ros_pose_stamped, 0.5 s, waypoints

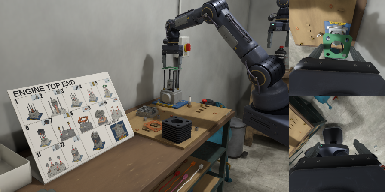R 341 -125 1209, 0 0 -100, 0 -100 0, 110. L 549 405 1086, 0 0 -100, 81 59 0, 89. Base. Camera -724 959 1298, 92 -28 -27, -29 -96 0
right_pose: {position: {x: 0.3407, y: -0.1251, z: 1.2094}, orientation: {x: 1.000, y: 0.000, z: -0.001, w: 0.000}}
right_gripper: {position: 0.1100}
left_pose: {position: {x: 0.5486, y: 0.4052, z: 1.0864}, orientation: {x: -0.453, y: -0.891, z: -0.002, w: 0.002}}
left_gripper: {position: 0.0888}
base: {forward: 0.0000, left: 0.0000, turn_left: 0.000}

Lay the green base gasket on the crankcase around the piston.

right_pose: {position: {x: 0.3405, y: -0.1247, z: 1.2095}, orientation: {x: 1.000, y: 0.000, z: -0.001, w: 0.000}}
left_pose: {position: {x: 0.5497, y: 0.4052, z: 1.0227}, orientation: {x: -0.449, y: -0.894, z: -0.001, w: 0.001}}
left_gripper: {position: 0.0766}
